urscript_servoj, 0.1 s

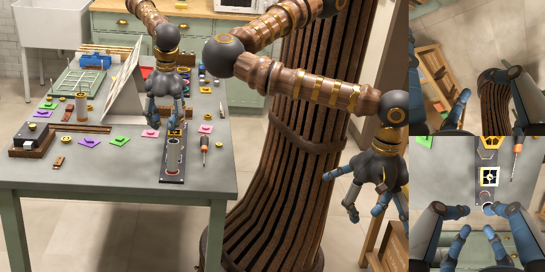R joints 8 82 -99 100 80 -83 -21, 547 150 208, 1 0 -100, -41 91 0, 47, tips 0 -33 178, 33 0 178, 0 33 178, -32 0 179. L joints 20 78 99 116 -75 -87 49, 208 739 208, 0 0 -100, 99 11 0, 45, tips 0 33 179, 145 0 158, 0 -32 179, -146 0 158. Torso joints 523. Base. Camera 928 1402 872, -34 -81 -48, -93 35 6
servoj([0.1455, 1.4309, -1.7274, 1.7538, 1.3914, -1.4411, -0.3637]) # right
rq_move(194) # right
set_thumb([0.000, -0.033, 0.178]) # right
set_index([0.033, 0.000, 0.178]) # right
set_middle([0.000, 0.033, 0.178]) # right
set_ring([-0.032, 0.000, 0.179]) # right
servoj([0.3404, 1.3639, 1.7280, 2.0303, -1.3122, -1.5236, 0.8564]) # left
rq_move(196) # left
set_thumb([0.000, 0.033, 0.179]) # left
set_index([0.145, 0.000, 0.158]) # left
set_middle([0.000, -0.032, 0.179]) # left
set_ring([-0.146, 0.000, 0.158]) # left
set_torso([0.523])
set_base([0.000, 0.000, 0.0000])

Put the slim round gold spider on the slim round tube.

servoj([0.1800, 1.4519, -1.7080, 1.6796, 1.4286, -1.4474, -0.4768]) # right
rq_move(193) # right
set_index([0.034, 0.000, 0.178]) # right
set_middle([0.000, 0.034, 0.178]) # right
set_ring([-0.033, 0.000, 0.178]) # right
servoj([0.3400, 1.3638, 1.7280, 2.0296, -1.3122, -1.5233, 0.8573]) # left
set_index([0.145, 0.000, 0.159]) # left
set_base([0.000, 0.000, 0.0002])
